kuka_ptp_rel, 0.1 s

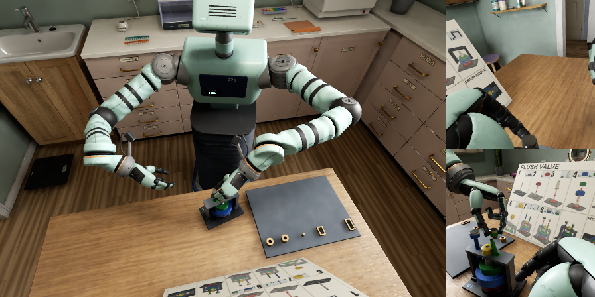R joints 64 56 -25 89 136 -85 39, 556 -141 161, -45 59 -67, 80 60 0, 21, tips 13 16 105, 13 63 105, 5 36 62. L joints 100 56 -74 96 104 -47 67, 592 5 160, -20 -53 -83, -94 35 0, 4, tips 14 -28 105, 13 -52 105, 6 -37 56. Torso joints 148. Base. Camera 939 42 772, -64 -3 -77, -6 100 1

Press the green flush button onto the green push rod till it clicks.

R: PTP_REL {A1 -0.01, A2 0.02, A3 0.01, A4 0.05, A5 -0.01, A6 0.02, A7 0.02}
R: GRIP(21.1)
L: PTP_REL {A1 -0.15, A2 0.27, A3 -0.01, A4 0.49, A5 -0.78, A6 0.41, A7 0.23}
L: GRIP(0.0)
